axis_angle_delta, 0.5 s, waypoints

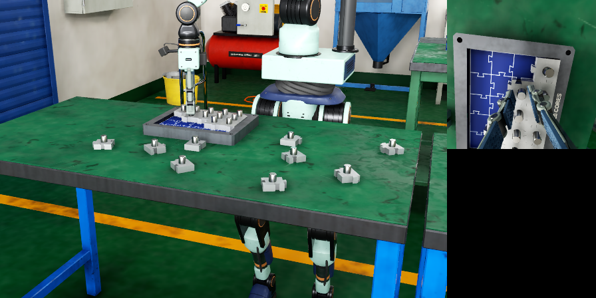R 332 -254 63, 0 0 -100, -93 -38 0, 27. Base. Camera 1763 445 480, -87 -36 -33, -38 92 0

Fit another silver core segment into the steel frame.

position: 2.6 9.1 2.5; rotation: 0.01 -0.02 1.00 19.5; gripper: 3.7
base: 0.0 0.0 0.0
